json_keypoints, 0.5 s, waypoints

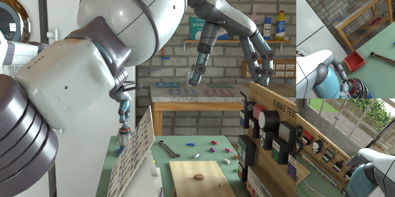R 693 -367 474, 0 0 -100, 100 0 0, 119, tips 21 -14 152, 30 130 154, 6 130 155. L 581 468 145, 0 0 -100, -27 -96 0, 2, tips 22 -42 134, 27 -72 136, 9 -56 79. Base. Camera 389 -1052 584, 19 96 -21, 98 -19 1
{"right": {"points": [692.3, -366.8, 593.8, 623.0, -366.9, 473.7, 762.0, -366.8, 474.0], "thumb": [21.3, -13.6, 151.9], "index": [30.0, 129.6, 153.6], "middle": [5.7, 130.3, 154.5]}, "left": {"points": [581.0, 468.3, 264.9, 577.5, 457.3, 144.9, 583.5, 478.8, 144.8], "thumb": [22.4, -41.6, 133.7], "index": [27.3, -72.5, 136.3], "middle": [8.7, -56.2, 78.8]}, "base": [0.0, 0.0, 0.000]}

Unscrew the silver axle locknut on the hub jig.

{"right": {"points": [694.6, -366.8, 592.7, 625.2, -366.8, 472.6, 764.2, -366.8, 472.7]}, "left": {"points": [581.3, 468.1, 262.9, 576.2, 456.8, 142.9, 584.8, 479.2, 142.9], "thumb": [21.9, -40.7, 133.8], "index": [27.5, -73.9, 136.5], "middle": [8.7, -55.7, 79.0]}, "base": [0.3, -0.3, 0.000]}
